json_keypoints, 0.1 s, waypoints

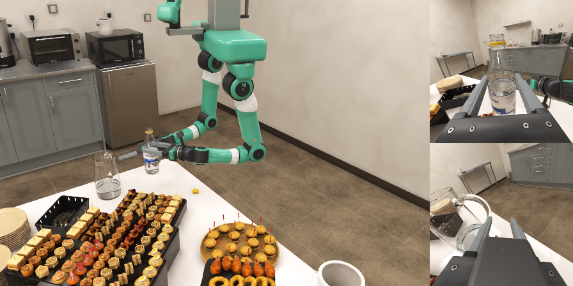R 458 -171 126, 91 -22 -34, -35 -86 -37, 42. L 341 53 279, 78 -62 -4, -62 -78 0, 60. Base. Camera 447 1466 994, -24 -86 -45, -96 27 1
{"right": {"points": [348.7, -144.8, 166.3, 469.1, -144.7, 137.2, 447.7, -198.0, 114.0]}, "left": {"points": [247.2, 128.0, 284.0, 316.1, 22.1, 279.1, 365.8, 84.5, 279.0]}, "base": [0.0, 0.0, 0.000]}

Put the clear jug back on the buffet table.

{"right": {"points": [359.9, -121.2, 160.3, 479.9, -110.5, 131.2, 463.2, -165.5, 108.0]}, "left": {"points": [250.8, 132.5, 286.8, 321.4, 28.1, 282.3, 369.2, 89.3, 282.2]}, "base": [-0.1, 0.0, 0.000]}
